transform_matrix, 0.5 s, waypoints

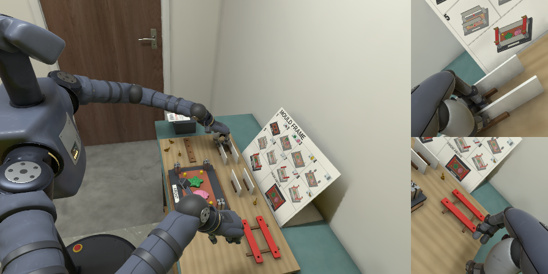R 516 -305 185, 1 0 -100, 98 19 1, 33, tips 15 23 125, 24 71 126, 6 71 126, -10 41 66, -22 39 59. L 685 224 62, 7 0 -100, -100 1 -7, 0, tips 15 -37 125, 24 -53 126, 7 -53 126, -10 -40 66, -21 -39 60. Base. Camera 328 -667 847, 23 75 -62, 97 -24 7
right matrix: -0.191 0.982 0.006 0.516 0.982 0.191 0.004 -0.305 0.003 0.006 -1.000 0.185; gripper: 0.033; thumb: 0.015 0.023 0.125; index: 0.024 0.071 0.126; middle: 0.006 0.071 0.126; ring: -0.010 0.041 0.066; little: -0.022 0.039 0.059
left matrix: -0.006 -0.997 0.073 0.685 -1.000 0.006 -0.002 0.224 0.001 -0.073 -0.997 0.062; gripper: 0.000; thumb: 0.015 -0.037 0.125; index: 0.024 -0.053 0.126; middle: 0.007 -0.053 0.126; ring: -0.010 -0.040 0.066; little: -0.021 -0.039 0.060
base: 0.000 0.000 0.000

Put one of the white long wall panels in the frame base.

right matrix: -0.191 0.982 0.006 0.516 0.982 0.191 0.004 -0.305 0.003 0.006 -1.000 0.184; index: 0.023 0.072 0.126; ring: -0.010 0.041 0.065; little: -0.021 0.039 0.059
left matrix: -0.006 -0.997 0.073 0.682 -1.000 0.006 -0.002 0.220 0.001 -0.073 -0.997 0.078; thumb: 0.021 -0.076 0.102; index: 0.019 -0.034 0.115; middle: 0.005 -0.034 0.113; ring: -0.010 -0.040 0.061; little: -0.021 -0.039 0.055
